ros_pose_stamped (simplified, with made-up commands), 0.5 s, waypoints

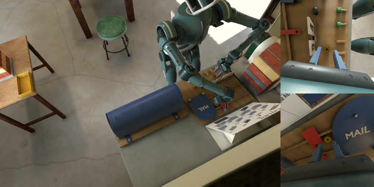R 528 -24 816, -16 11 -98, -24 -97 -7, 33. L 310 123 816, -7 -28 -96, -97 25 0, 40. Base. Camera 829 -692 2023, -47 13 -87, 42 90 -9
right_pose: {position: {x: 0.5282, y: -0.0242, z: 0.8156}, orientation: {x: -0.988, y: 0.116, z: 0.088, w: 0.047}}
right_gripper: {position: 0.0327}
left_pose: {position: {x: 0.3097, y: 0.1232, z: 0.8156}, orientation: {x: 0.604, y: -0.783, z: 0.091, w: 0.117}}
left_gripper: {position: 0.0397}
base: {forward: 0.0000, left: 0.0000, turn_left: 0.000}

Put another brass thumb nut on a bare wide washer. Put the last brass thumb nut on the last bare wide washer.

right_pose: {position: {x: 0.5231, y: -0.0246, z: 0.8167}, orientation: {x: -0.988, y: 0.090, z: -0.071, w: 0.108}}
left_pose: {position: {x: 0.3097, y: 0.1234, z: 0.8155}, orientation: {x: 0.604, y: -0.783, z: 0.091, w: 0.117}}
base: {forward: 0.0000, left: -0.0001, turn_left: 0.000}
